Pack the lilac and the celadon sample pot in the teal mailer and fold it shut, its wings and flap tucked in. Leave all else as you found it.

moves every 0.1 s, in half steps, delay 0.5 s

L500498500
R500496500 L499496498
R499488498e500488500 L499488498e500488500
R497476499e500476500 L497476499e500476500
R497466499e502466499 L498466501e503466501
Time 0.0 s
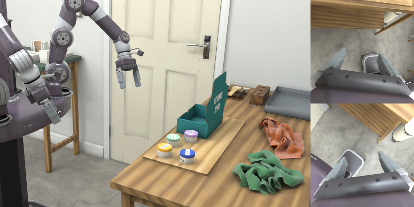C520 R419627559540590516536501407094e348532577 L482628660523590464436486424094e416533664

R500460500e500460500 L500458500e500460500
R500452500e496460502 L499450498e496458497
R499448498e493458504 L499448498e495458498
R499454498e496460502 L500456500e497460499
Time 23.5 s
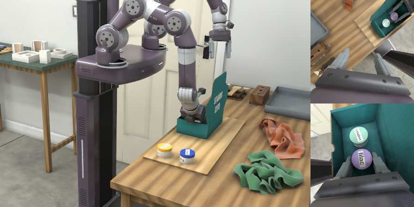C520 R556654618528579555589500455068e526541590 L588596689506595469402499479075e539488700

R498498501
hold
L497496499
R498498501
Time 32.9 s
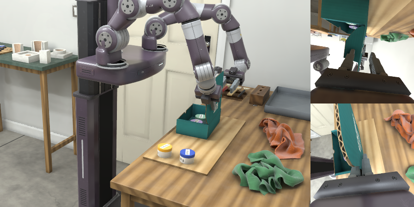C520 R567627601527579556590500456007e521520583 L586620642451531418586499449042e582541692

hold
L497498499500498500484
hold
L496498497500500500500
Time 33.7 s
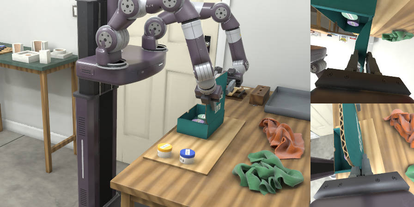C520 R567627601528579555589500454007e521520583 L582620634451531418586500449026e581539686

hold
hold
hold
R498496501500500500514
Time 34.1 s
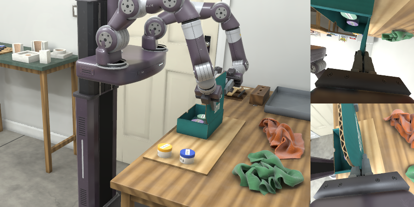C520 R567627601528579555589500455007e521520583 L583620634452531418586500449008e581539686

R496494496500500500524
R481492476
R466488454500502500507
R453486438
R446486437500500500506
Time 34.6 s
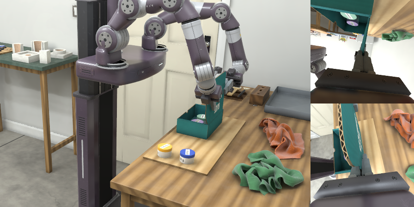C520 R567627601528579555589500455007e521520583 L583620634451531418586500449005e581539686

R441490463 L496498500499500498500
R439496495499498498500 L494498501498500496500
R445502523497498495500 L491500504496500493500
R453506544496500493500 L490500507496500487500
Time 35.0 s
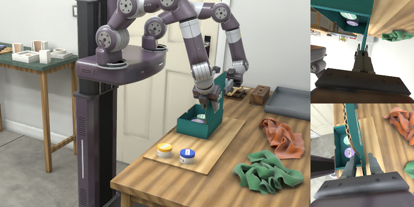C520 R563626596528579555589500454038e518518580 L583620634451531418586500449005e581539686

R469510558494500492500 L487502509492498479500
R484514562495500489500 L482502509490498476500
R493516553494498487500 L476506510488498472500
R496518538493498486494 L474508511485498470500
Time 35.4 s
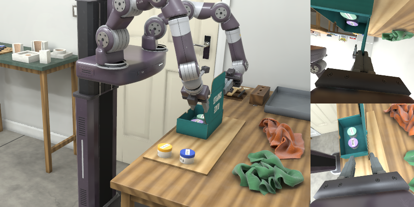C520 R552624588529578555589499455044e511515574 L582620634451531418586498449005e581539686

R498520523494498483500 L473510509485500465500
R499518512494500483486 L473512509486500467500
R499518507492500484500 L475514508484500468500
R498520505492500484490 L475516508484500468500
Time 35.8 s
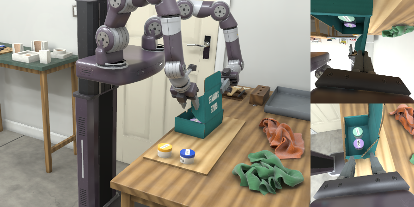C520 R545626599535578551588491454044e508514580 L579620636455532416584483449005e579537688

R498520501493500486500 L475518508486500467500
R495520498495500489492 L477520507486500467500
R486514485 L479520506487500469500
R473500473498500496500 L480518505488500472500
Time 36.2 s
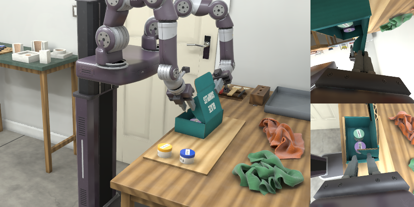C520 R544630605543577547587478455028e507518584 L574622638464531412577458453005e578537691

R468460476 L482518505490502476500
R466422490500500500490 L484516504491502478500
R475410522502504504500 L488512504494500483500
R491418554503506505500 L493508504495500489500
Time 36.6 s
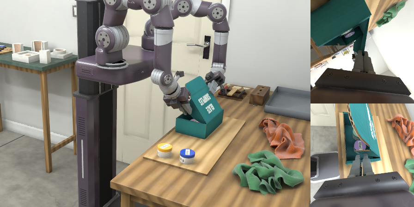C520 R543635605551574543584467457010e506523584 L569626641471527408564434461005e577541695

R511442580503506505500 L495506503496500493500
R530466595504506504500 L496504502499500494500
R540484598504504503500
R544496597504504503500
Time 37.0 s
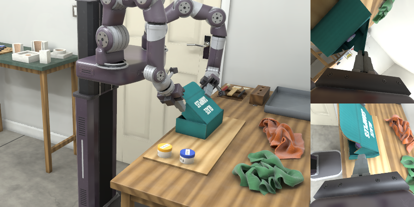C520 R537627601552574542583466457000e498516582 L566629642476523406550420468005e577547698

R544500597504504503500
R540500589505502502500
R532500569504502500500
R521500546503502501500
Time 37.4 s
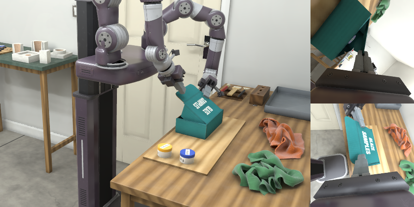C520 R539615616551576540582469452000e492504599 L565631642478522405545416470005e577549699

R510496524
R502496508
hold
hold
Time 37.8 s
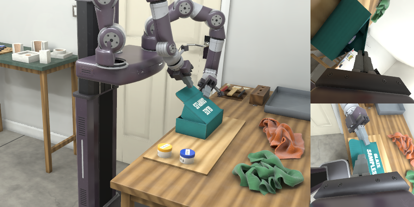C520 R548615636551577539582472450000e495506611 L565631642478522405544415470005e577549699

hold
R491512500500502500500
R485528501500504500500e513518509
R481538507499504498500e525526514
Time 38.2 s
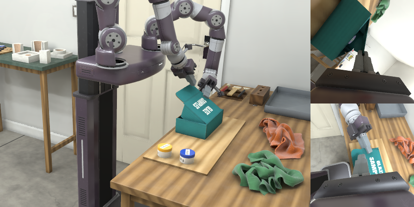C520 R552615643550577539581473449000e496507615 L565631642478522405544415470005e577549699

R479544511e521534516 Le502500499
R479552508500502500500
R487558504
R498556496
R509550491 L499494498497498504500
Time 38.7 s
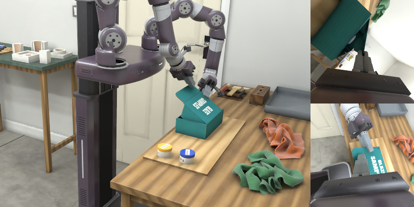C520 R550619643551577539581473447000e498509616 L565631642478522405544415470005e577549699

R514544488 L497496499495500498500
R514534488 L492504502493500490500
R503526496 L488512504488500481500
R487514500 L487516504486502476500
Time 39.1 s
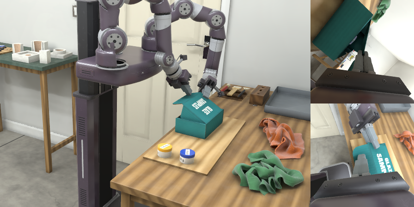C520 R548629645553576538579472446000e503517619 L565632643477523405543415469005e577549699

R477474489e475478490 L488512504492502484500
R478438471 L493506504496502493500
R507444456 L496502500
R543468452
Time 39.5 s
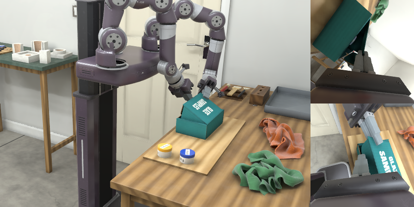C520 R551638643552576538580472446000e509525618 L565632642479521405540413472005e577551699

R543494465
R517516485
R504516496 L494496501500502500500
L494494501
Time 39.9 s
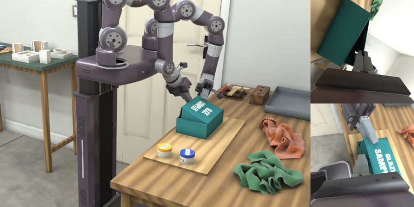C520 R547633640552576538580472446000e505520616 L564635643481516403529407479005e577556701

hold
hold
L496490500499502503520
L496488502
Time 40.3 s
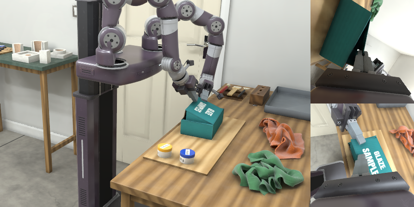C520 R554631633552576539580473446000e508519610 L564636643482517403528407478005e577556701

L503492510
L508496521
L516496537
L523496546
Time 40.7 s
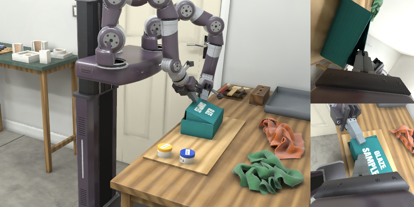C520 R554631633552576539580473446000e508520610 L564636643482518403528407478005e577556701

L525494550
L522492543
L513494525
hold
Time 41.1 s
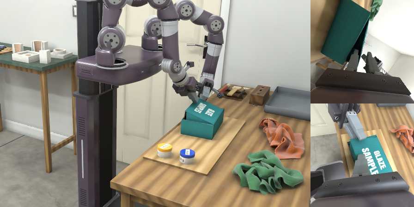C520 R554632633552576538580473446000e508520610 L565635645481517403528407478025e577555703

hold
hold
hold
R492514502 L499488507500500500506
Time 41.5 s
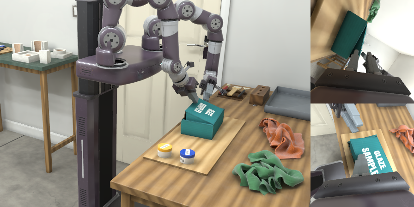C520 R554632633552576538580473446000e508520610 L571634656481517403529407478025e576555712

R488528504 L502472517500500500523
R487540504 L505452531
R488544504 L508438543500500500516
R490536503 L509430549
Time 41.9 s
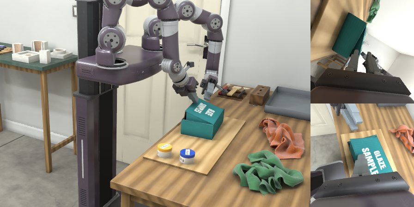C520 R554632633552576538580473446000e508520610 L571634657481517403529407478025e576555713

R494524501 L507430546500500500506
L505446533
R495510498 L504466521
L503484510498502501500
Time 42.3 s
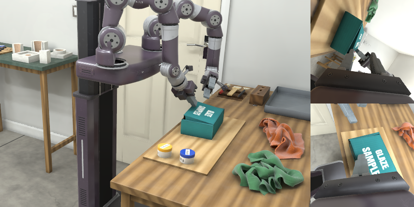C520 R553638634552576538580473446000e510525611 L572628661481517403529407478048e575549716

hold
hold
hold
hold
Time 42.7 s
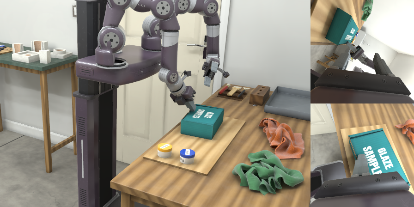C520 R552642634553576538579472446000e512530611 L574614670482518403529407478070e570537721

L499498498
L501498497
hold
hold
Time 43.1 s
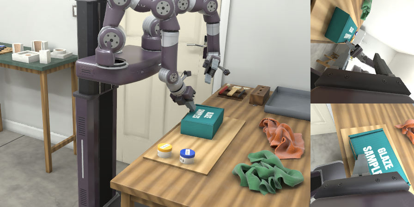C520 R552642634553576538579472446000e512530611 L575612672481517403529407478070e570536722

hold
R495494498
R493474495499500503516
R488444477504500503500
R477428454509500504534
R469430433513500504500
R463438422513502504522
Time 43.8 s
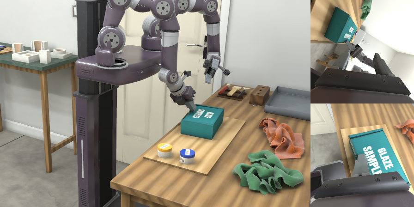C520 R552642634553576538579472446000e512530611 L575612672481517403529407478070e570536722

R462444420514502506500
R464450424514500506508
R470462441512500505500
R478474462
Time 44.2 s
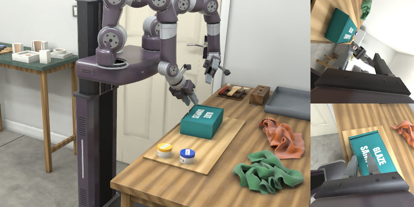C520 R550632629551576541580475445040e507520606 L575612672481517403529407478070e570536722

R489486483503500501500
R496496496
hold
hold
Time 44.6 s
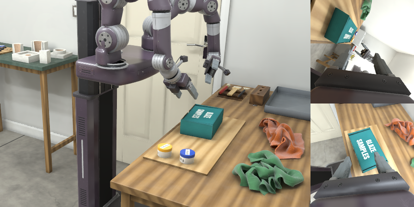C520 R542619613549573548580485442070e500509591 L575612672481517403529407478070e570536722

hold
R497498499
hold
hold
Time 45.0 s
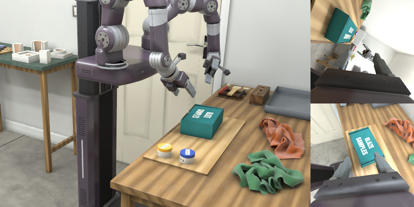C520 R540616608548572550580487441070e498507587 L575612672481517403529407478070e570536722

hold
R498498496
hold
hold
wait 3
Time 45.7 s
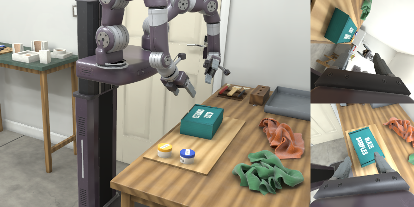C520 R540616608548572550580487441070e498507587 L575612672481517403529407478070e570536722

hold
hold
hold
hold
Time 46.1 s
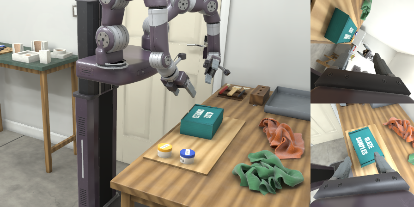C520 R540616607548572550580487441070e498507587 L575612672481517403529407478070e570536722

hold
hold
hold
hold
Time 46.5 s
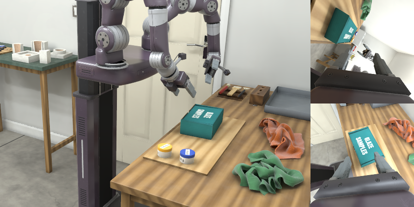C520 R540616607548572550580487441070e498507587 L575612672481517403529407478070e570536722

done
